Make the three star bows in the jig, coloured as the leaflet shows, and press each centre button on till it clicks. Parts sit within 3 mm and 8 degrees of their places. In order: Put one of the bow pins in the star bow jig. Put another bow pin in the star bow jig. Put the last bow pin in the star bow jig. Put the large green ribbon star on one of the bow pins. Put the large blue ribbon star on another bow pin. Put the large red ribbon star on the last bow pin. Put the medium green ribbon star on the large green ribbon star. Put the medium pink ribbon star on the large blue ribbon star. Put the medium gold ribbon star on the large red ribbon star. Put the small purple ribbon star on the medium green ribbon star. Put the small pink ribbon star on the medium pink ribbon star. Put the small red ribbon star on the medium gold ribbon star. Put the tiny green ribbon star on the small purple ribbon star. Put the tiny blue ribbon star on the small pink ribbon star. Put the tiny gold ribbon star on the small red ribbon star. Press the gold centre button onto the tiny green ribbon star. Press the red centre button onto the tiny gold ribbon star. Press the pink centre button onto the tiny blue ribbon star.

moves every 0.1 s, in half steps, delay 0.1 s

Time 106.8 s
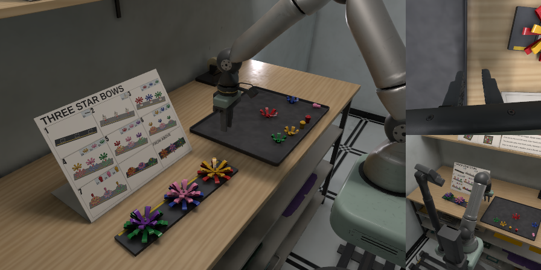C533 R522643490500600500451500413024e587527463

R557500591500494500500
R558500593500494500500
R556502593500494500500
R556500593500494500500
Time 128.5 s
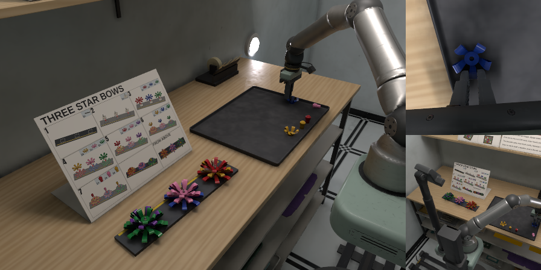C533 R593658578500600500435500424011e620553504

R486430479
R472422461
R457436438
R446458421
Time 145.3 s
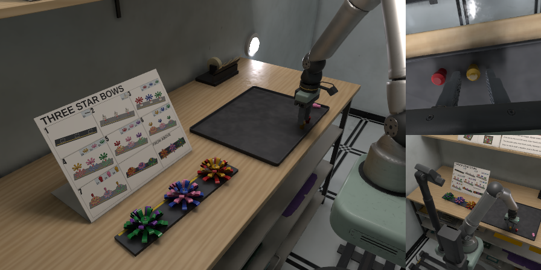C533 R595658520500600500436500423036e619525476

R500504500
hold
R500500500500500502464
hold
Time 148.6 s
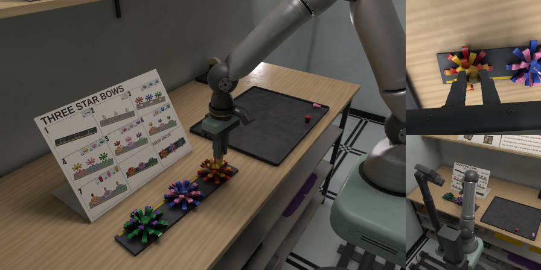C533 R508639436500600500436500424019e579525444

R426500427
R426500423
R426500425
R426502427
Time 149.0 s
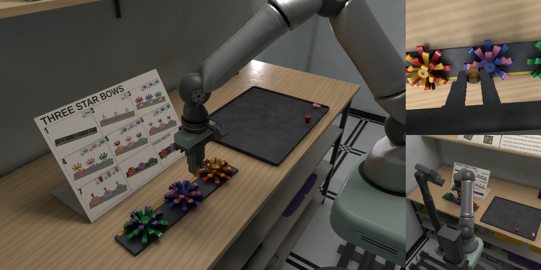C533 R491639420500600500436501423019e566533438

R426502425
R426502425
R426504425
R431510431
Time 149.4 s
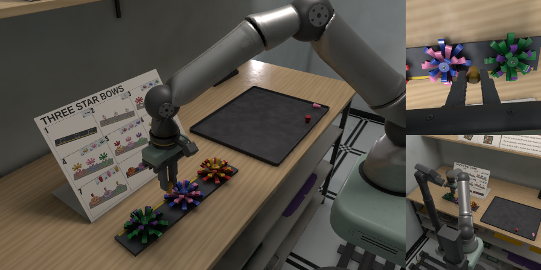C533 R474639403500600500436500423019e553545429

R440518440
R460524460
R478526478
R491516493
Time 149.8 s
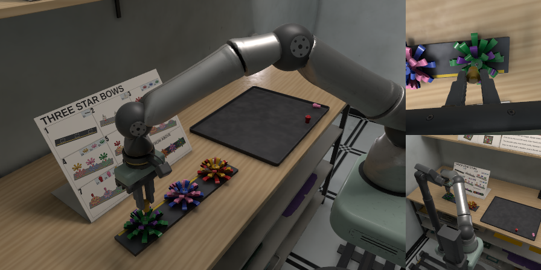C533 R464645394500600500436500424019e545556422

hold
hold
hold
hold
R500504498
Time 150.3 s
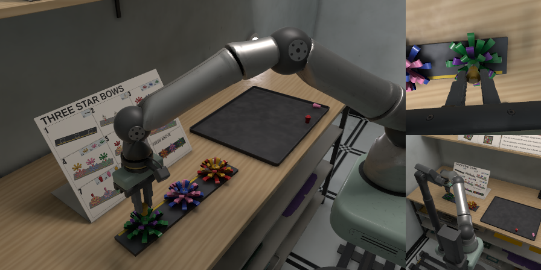C533 R464645394500600500436500424019e545557422

R500508498
R500510500
R500508500e497506508
R500508500
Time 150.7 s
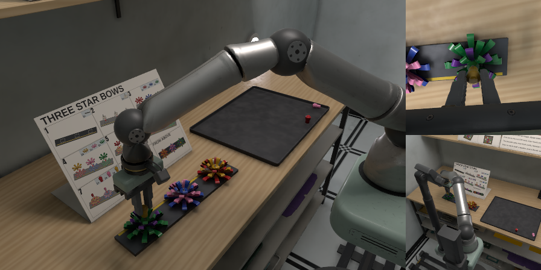C533 R464647393500600500436500423019e545558422

R500508500
R502510500
R500510500
R500508502
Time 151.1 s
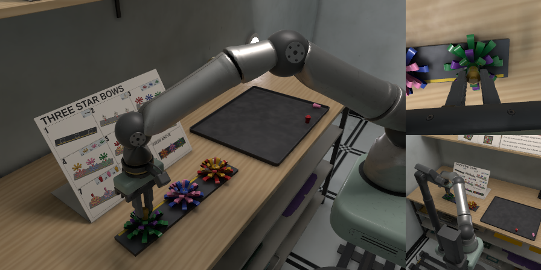C533 R464649393500600500436500424019e544559423

R500508500
R500510500
R500510500
hold
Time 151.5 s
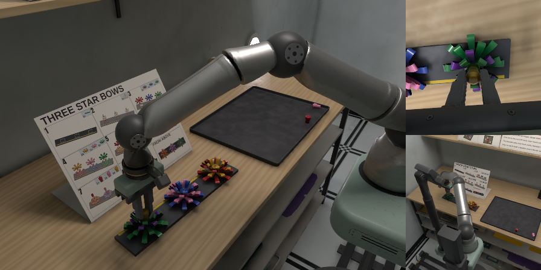C533 R464650394500600500436500424019e544559423

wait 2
R500504500
R500502500500500500510
R500502500500500500509
hold
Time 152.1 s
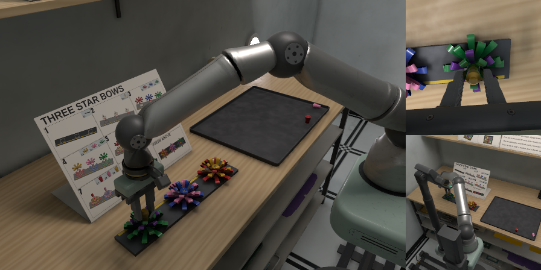C533 R464650394500600500436500423028e544559423

hold
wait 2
R502478500
R507458505500500500507
R529456531
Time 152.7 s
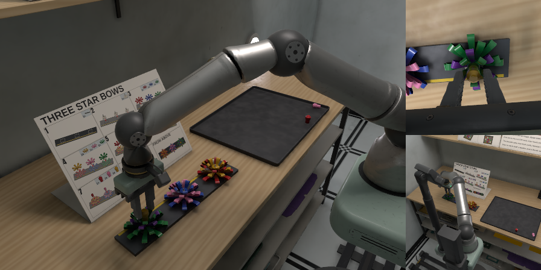C533 R466644395499600500436500423035e545556423

R554466557
R568476572
R572488573
R572496575
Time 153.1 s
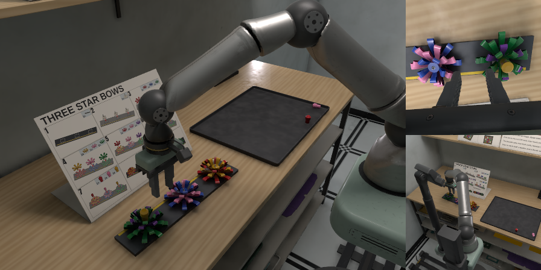C533 R479640408499600500436500423035e557541433

R574498575
R574500575
R572500575e554462541
R572498575
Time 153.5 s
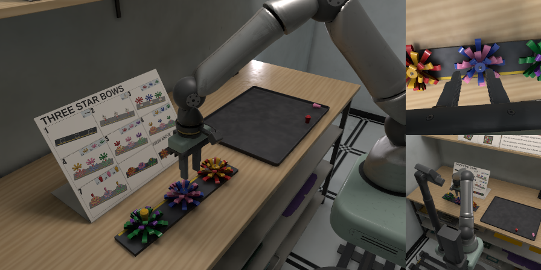C533 R496640425499600500436500423035e569531441

R574500577
R574500575
R572500575
R572500575
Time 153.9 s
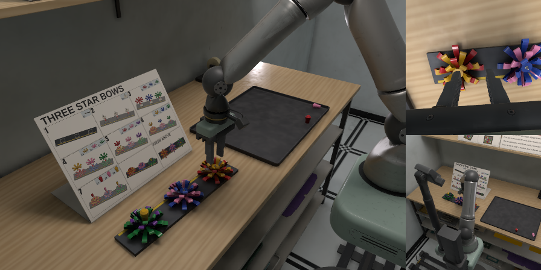C533 R513640441499600500436500423035e582523446

R574500575
R574500575
R572500575
R572500575
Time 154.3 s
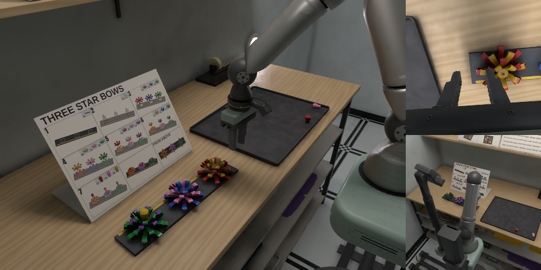C533 R529640458499600500436500423035e594518449

R572500575
R574500577
R574500577
R574500575
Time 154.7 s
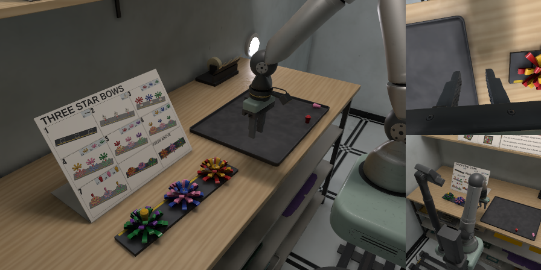C533 R546640474499600500436500423035e604516451

R572500575e538496516
R572500575
R572500575
R572500575
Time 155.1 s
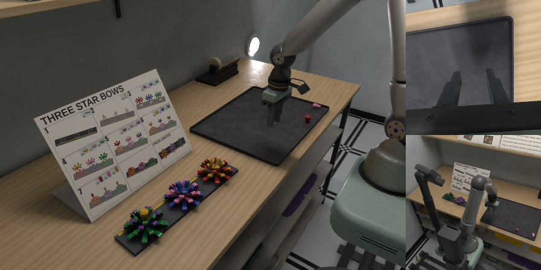C533 R565640493499600500436500423035e612515454

R574500577
R574500575
R572500575
R572502575
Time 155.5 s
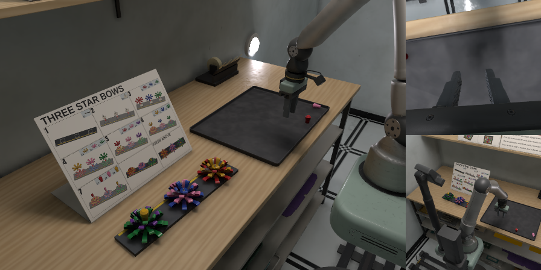C533 R581640510499600500436500423035e618516458

R574504575
R572510573
R570518573
R561534564
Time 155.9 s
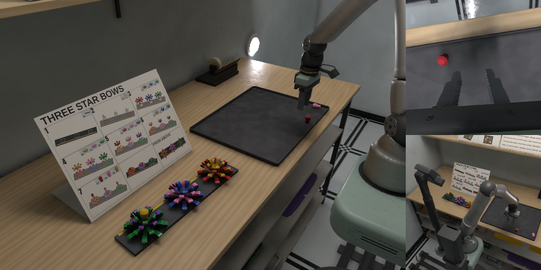C533 R596642524499600500436499423035e623519467

R549548551e520530556
R527548529e513528547
R511538511
R502520502
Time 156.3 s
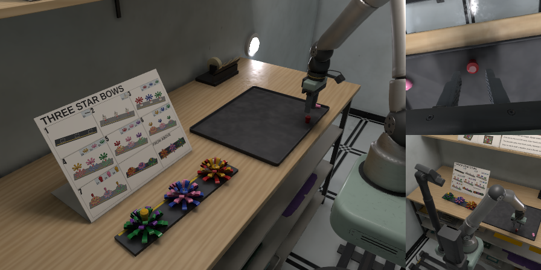C533 R603653531500600500436500423035e626525477

hold
hold
hold
R500516500
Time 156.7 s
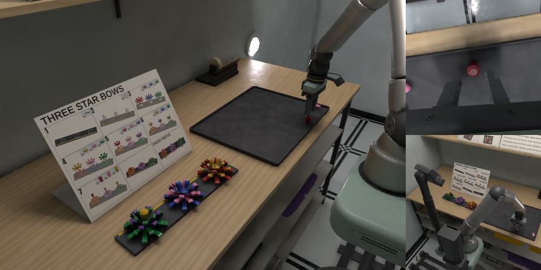C533 R603653531500600500436500423035e626525477

R498530498500500498500
R498530500
R500522500
R500512500
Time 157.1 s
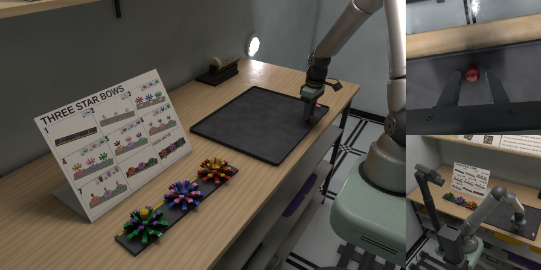C533 R603659531501600500436500424035e625528481

hold
hold
R502500500500500500465
hold
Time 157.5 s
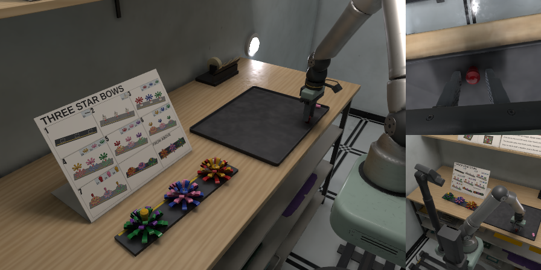C533 R603659531501600500436500424020e625528481

hold
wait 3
R500480500
R498456498
R489432491
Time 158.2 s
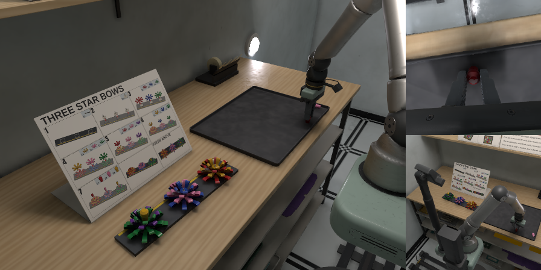C533 R603656531501600500436500423019e625526478

R478418480
R462424464
R444440447
R433460438
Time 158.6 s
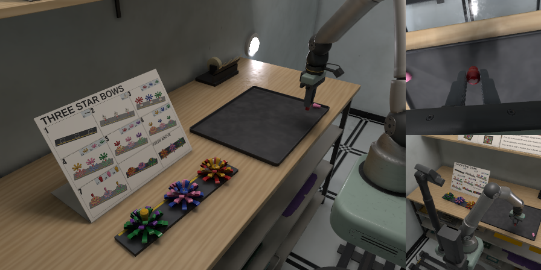C533 R594638523501600500436501424019e623517464

R429478433
R425490431
R424498429
R425500431
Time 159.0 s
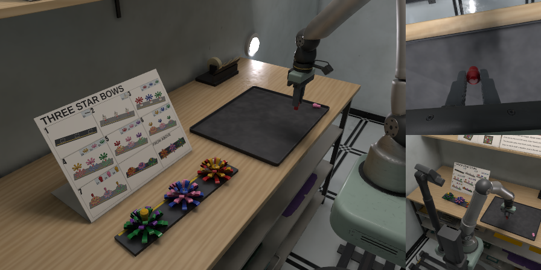C533 R580635510501600500436501424019e618515456

R425500431
R425500431
R424500429
R426500429e478502496
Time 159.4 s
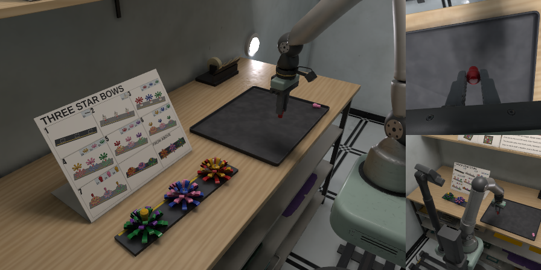C533 R560635493501600500436501424019e612514452

R424500429
R425500431
R425500431
R427500431
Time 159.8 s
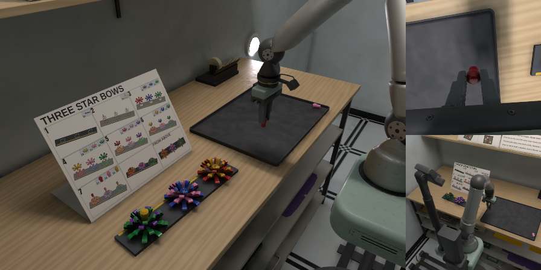C533 R545635480501600500436501424019e605516452

R425502431
R424502429
R424502429
R427504431
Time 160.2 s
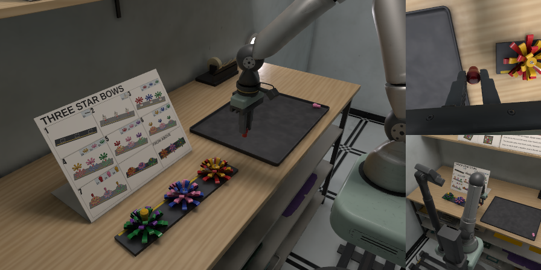C533 R528635464501600500436501424019e594519451

R427512433
R433524438
R444532447
R467536467
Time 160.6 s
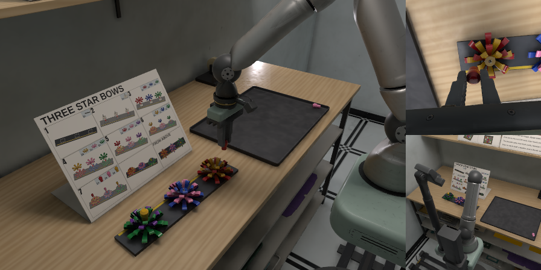C533 R511640449501600500436501424019e581525450

R487534487
R496520498
hold
hold
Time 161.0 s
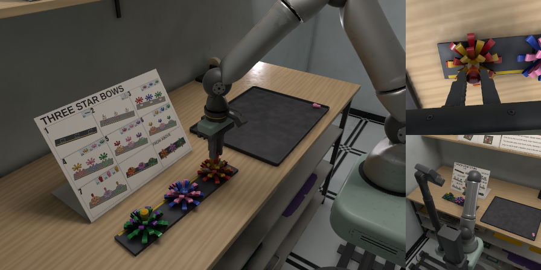C533 R509645447501600500436500424019e578527450

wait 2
R500504500
R500508500498500500500
R500510500
R500508500
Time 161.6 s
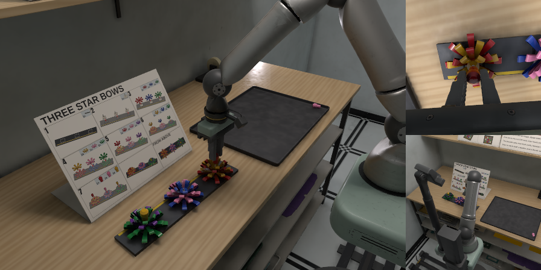C533 R509646447500600499436500424019e577528451

R500508500
R500508500
R500508500
R500508500
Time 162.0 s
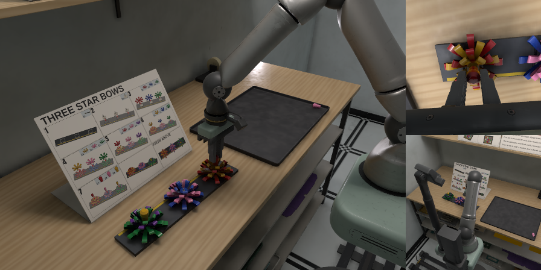C533 R509648447500600499436500424019e576529451

R500510500
R500510500
R500510500
R500510500e497506508
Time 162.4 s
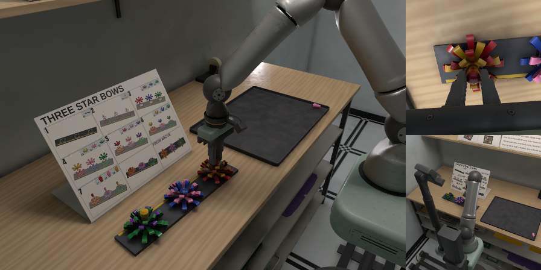C533 R509649447500600499436500423019e575529451

hold
R502508500500500500500
hold
hold
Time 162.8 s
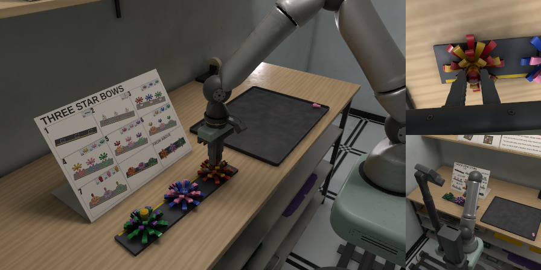C533 R509650447500600500436500423019e575529452

R502506500
R502502500500500500510
R500502500500500500509
hold
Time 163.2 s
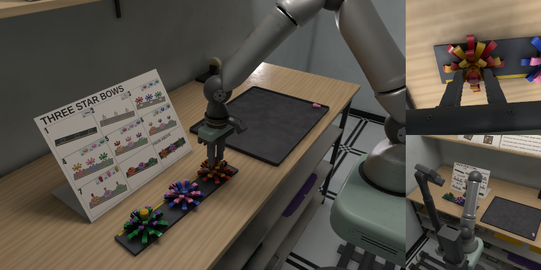C533 R509650447500600500436500423028e576530452

hold
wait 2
R502478500
R507458507500500500517
R529456531500504500500
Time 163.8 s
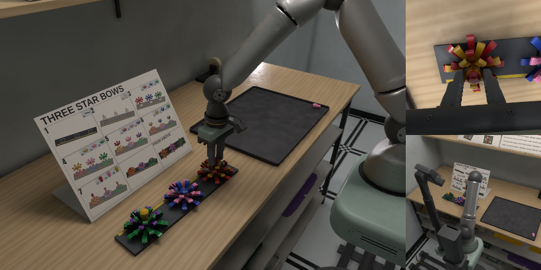C533 R510645448500600500436500423028e578527451

R554466559500510500500
R568478572500514500500
R570490575500518498500
R570496577500520498500
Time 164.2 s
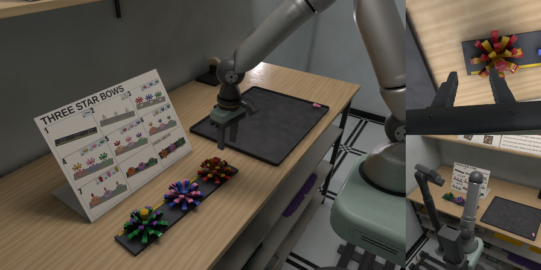C533 R522640460500600500430500429045e591521453

R572498579500522500500
R572500579500524500500
R572502577500524500500
R572500577500526500500
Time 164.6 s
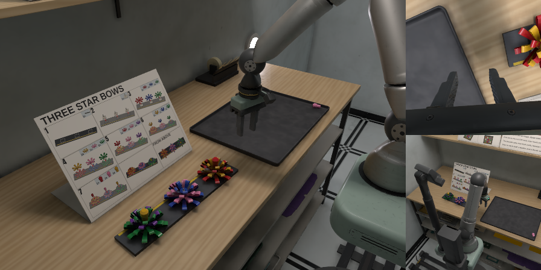C533 R540640479500600499417499445045e600518454

R572500577500528498500e536494516
R572500577500528498500
R572500579502528500500
R572500577502530500500
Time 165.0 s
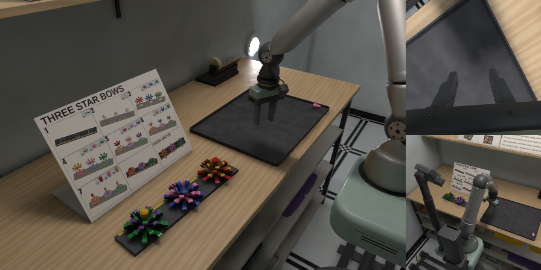C533 R555640494500600499408500461045e607517457

R572500577500530500500
R570500577500530500500
R572500577500530498500
R572500577500530498500
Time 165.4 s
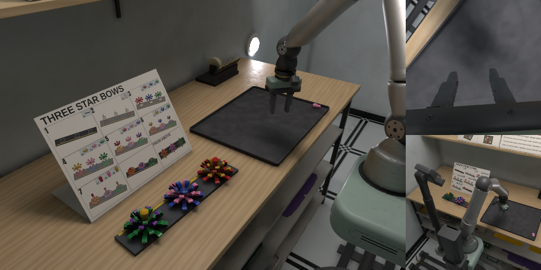C533 R574640513500600499401500487045e612518462

R572500577502530500500
R572500577502528500500
R570500577500528500500e524516538
R570502577500528500500
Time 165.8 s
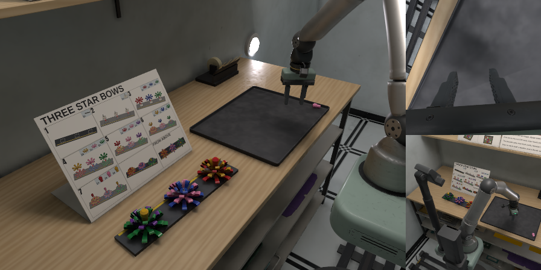C533 R588640528500600500400500506045e617521469

R572502579502526500500
R572502577502524500500
R572506577500524500500
R572514575500522498500
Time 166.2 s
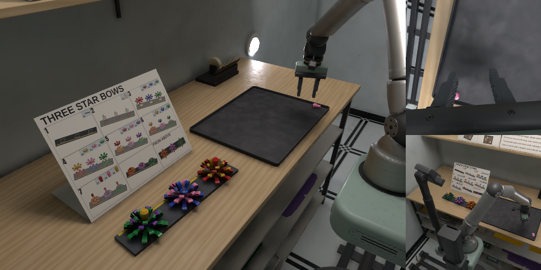C533 R605640545500600500404500526045e622526478

R568526574500520498500
R554546561502516500500
R543560546502514500500
R523554524502510500500
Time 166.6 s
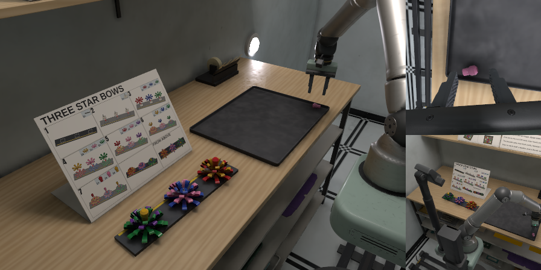C533 R618648560500600500408500540045e625535490

R507542509
R500522502500502500500
hold
hold
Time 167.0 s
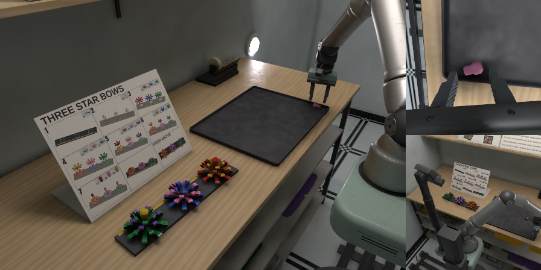C533 R620656562500600499410500543045e625539493

hold
R500516498502500500496
R500532498e505512512
R500534498
